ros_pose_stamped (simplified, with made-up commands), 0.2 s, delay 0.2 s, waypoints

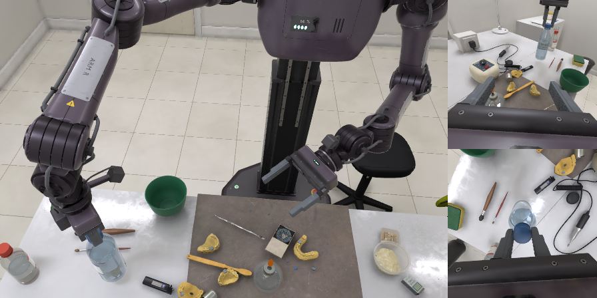R 592 -457 227, 0 0 -100, 74 67 0, 30. L 450 -64 216, 55 -76 -34, -81 -59 0, 96. Camera 939 -147 913, -66 -6 -75, -10 100 0
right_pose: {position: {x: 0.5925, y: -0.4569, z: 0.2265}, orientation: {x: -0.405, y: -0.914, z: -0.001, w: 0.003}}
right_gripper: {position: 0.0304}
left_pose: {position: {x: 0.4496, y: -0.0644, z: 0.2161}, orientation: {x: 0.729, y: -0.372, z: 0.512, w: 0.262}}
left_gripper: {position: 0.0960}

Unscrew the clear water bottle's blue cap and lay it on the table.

right_pose: {position: {x: 0.5910, y: -0.4532, z: 0.2285}, orientation: {x: -0.405, y: -0.914, z: 0.000, w: 0.001}}
right_gripper: {position: 0.0235}
left_pose: {position: {x: 0.4503, y: -0.0647, z: 0.2160}, orientation: {x: 0.729, y: -0.372, z: 0.512, w: 0.262}}
